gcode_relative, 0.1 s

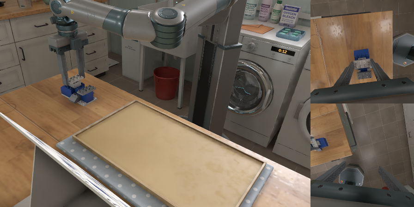R 655 -151 1113, 0 0 -100, 0 -100 0, 128. L 706 190 936, 0 0 -100, -89 -46 0, 63. Base. Camera 847 1099 1390, -40 -75 -53, -89 45 4

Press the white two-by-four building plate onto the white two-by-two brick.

T2 G91 G1 X-0.3 Y0.0 Z0.3 A0.0 B0.0 C0.0 S49.6
